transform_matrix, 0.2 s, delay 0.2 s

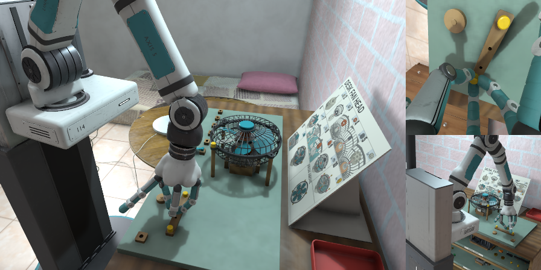R 459 -89 62, -11 -20 -97, 90 -44 -1, 8, tips 0 -10 144, 112 -37 130, 8 10 145, -7 11 145, -111 -36 131. Base. Camera 731 -505 567, -35 78 -52, 91 41 0
matrix: 0.421 0.900 -0.111 0.459 0.878 -0.435 -0.197 -0.089 -0.226 -0.014 -0.974 0.062; gripper: 0.008; thumb: 0.000 -0.010 0.144; index: 0.112 -0.037 0.130; middle: 0.008 0.010 0.145; ring: -0.007 0.011 0.145; little: -0.111 -0.036 0.131
base: 0.000 0.000 0.000

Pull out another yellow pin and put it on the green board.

matrix: 0.427 0.898 -0.104 0.461 0.877 -0.439 -0.194 -0.088 -0.220 -0.008 -0.975 0.058; gripper: 0.017; thumb: 0.000 0.018 0.120; middle: -0.009 -0.013 0.123; ring: 0.009 -0.013 0.123
